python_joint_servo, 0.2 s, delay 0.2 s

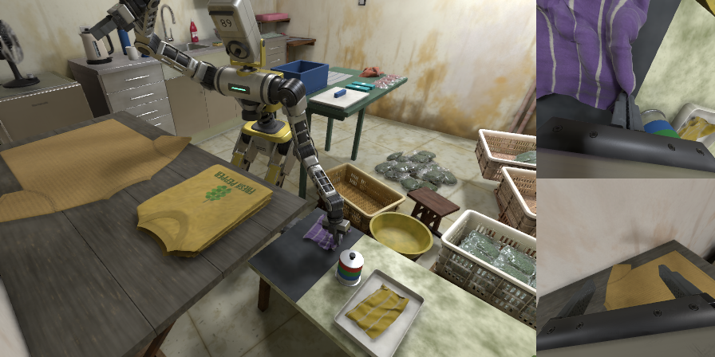R joints 130 33 -77 86 60 -106 -120, 515 -226 900, 81 -35 -46, -39 -92 1, 110. L joints -16 5 52 76 10 -61 -56, 130 528 56, 1 20 -98, 6 98 20, 2. Torso joints 265. Base. Camera 1018 773 1003, -68 -47 -56, -56 83 -2
right.servo_j([2.273, 0.572, -1.349, 1.508, 1.046, -1.857, -2.087])
right.gripper.move(0.110)
left.servo_j([-0.274, 0.087, 0.901, 1.335, 0.166, -1.072, -0.985])
left.gripper.move(0.002)
torso.move(0.265)
base.move(0.000, 0.000, 0.000)

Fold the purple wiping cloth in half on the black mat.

left.servo_j([-0.322, 0.030, 0.929, 1.542, 0.168, -1.209, -0.987])
left.gripper.move(0.000)
